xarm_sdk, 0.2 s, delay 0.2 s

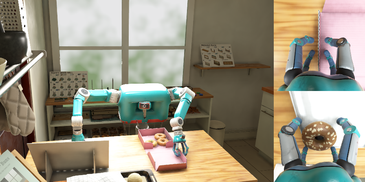R 526 -543 23, 1 0 -100, 69 72 1, 111, tips 0 -63 123, 62 0 123, 0 62 124, -63 0 124. L 694 127 35, 53 3 -85, 63 -69 37, 41, tips 0 28 123, 27 0 123, 0 -27 123, -28 0 123. Base. Camera 2160 -434 891, -95 17 -27, 17 99 2
right.set_servo_cartesian([525.8, -543.4, 23.5, 179.6, 0.1, 136.3])
right.set_gripper_position(750)
right.move_thumb(0.0, -62.8, 123.4)
right.move_index(62.2, 0.0, 123.0)
right.move_middle(0.0, 62.0, 123.5)
right.move_ring(-62.9, 0.0, 123.6)
left.set_servo_cartesian([693.9, 127.4, 35.4, 156.4, -22.6, 51.9])
left.set_gripper_position(279)
left.move_thumb(0.0, 27.6, 123.1)
left.move_index(27.4, 0.0, 123.0)
left.move_middle(0.0, -27.2, 122.8)
left.move_ring(-27.8, 0.0, 123.0)
base.move(0.0, 0.0, 0.0)

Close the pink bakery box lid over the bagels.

right.set_servo_cartesian([525.6, -543.6, 23.6, 179.6, 0.1, 136.3])
right.set_gripper_position(577)
right.move_thumb(0.0, -49.8, 123.4)
right.move_index(46.1, 0.0, 123.1)
right.move_middle(0.0, 48.0, 123.5)
right.move_ring(-49.1, 0.0, 123.6)
left.set_servo_cartesian([693.8, 127.3, 35.4, 156.4, -22.5, 51.9])
left.set_gripper_position(200)
left.move_thumb(0.0, 19.8, 123.1)
left.move_index(20.2, 0.0, 123.1)
left.move_middle(0.0, -21.5, 122.9)
left.move_ring(-20.6, 0.0, 123.1)
